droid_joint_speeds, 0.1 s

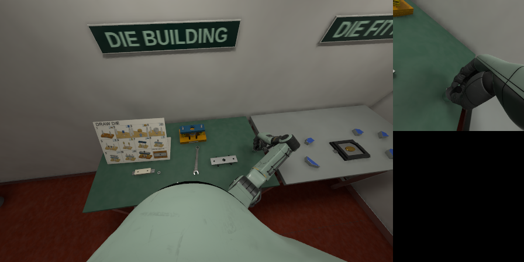R joints 57 33 68 31 -81 -58, 529 -475 69, 0 0 -100, 100 3 0, 10, tips 20 40 148, 32 69 150, 8 68 150, -14 50 70. Torso joints 723. Base. Head -6 52. Camera 105 -8 846, 61 -6 -79, -10 -99 0

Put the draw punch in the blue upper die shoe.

[0.00, 0.00, 0.00, 0.00, 0.00, 0.00, 1.00, 0.002, 0.012, 0.001, -0.009, -0.011, 0.000, 0.000, 0.000, 0.000, 0.000, 0.015, -0.013, 0.000, 0.000, 0.000, 0.00, 0.00, 0.00]
